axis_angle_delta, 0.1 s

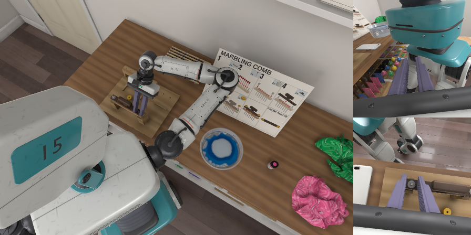R 309 -224 123, -24 44 -87, 88 47 -1, 25. L 234 115 94, -70 -67 -25, -69 72 1, 17. Base. Camera -125 -171 993, 34 -20 -92, -51 -86 0

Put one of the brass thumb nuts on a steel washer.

right position: 0.0 0.0 1.3
left position: 0.0 0.0 0.0; rotation: 0.96 -0.21 0.16 0.1
base: 0.0 0.0 0.0
